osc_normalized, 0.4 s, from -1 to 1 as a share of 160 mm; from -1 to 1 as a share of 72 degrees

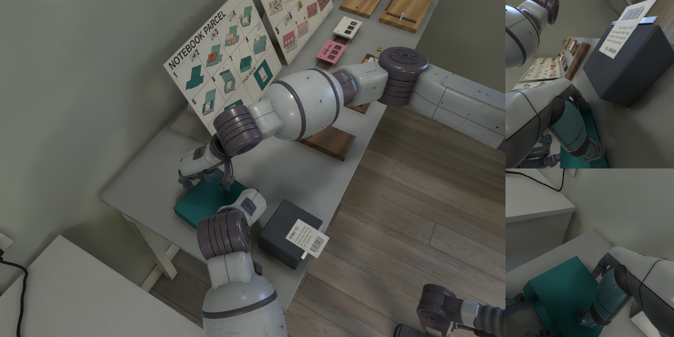R 877 19 45, -14 -3 -99, 96 23 -14, 49, tips 22 13 153, 21 109 155, 9 54 92. L 774 49 30, 41 -8 -91, 18 98 -1, 55, tips 22 -7 153, 21 -110 155, 9 -54 93. Base. Camera 575 375 836, 24 -49 -84, -89 -45 1

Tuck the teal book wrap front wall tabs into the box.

[0.024, -0.001, 0.025, -0.022, 0.081, -0.003, 0.61, -0.001, 0.066, -0.006, 0.005, -0.063, -0.007, 0.000, -0.001, -0.031, -0.040, 0.007, -0.008, 0.000, 0.000, 0.000, 0.11, 0.000, 0.000, 0.000, 0.000, 0.008, -0.005, 0.000, 0.000, 0.000, 0.000, 0.000, 0.000]
